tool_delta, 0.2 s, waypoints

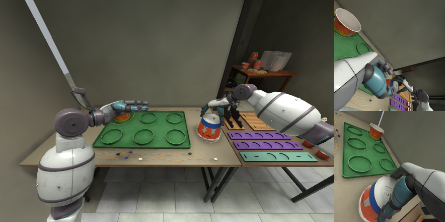R 299 465 579, 1 100 -1, -72 1 70, 119, tips 21 -14 152, 30 128 154, 6 127 155. L -103 270 417, 99 6 14, 15 -37 -92, 40, tips 21 -28 153, 33 -88 155, 9 -88 154. Base. Head 0 35. Camera 1413, 0 57 82, 100 0 0

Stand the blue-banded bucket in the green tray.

R500500486500500500486t500513504i500493502m500498500 L500499500500500500501t500500500m500500500 B500500500
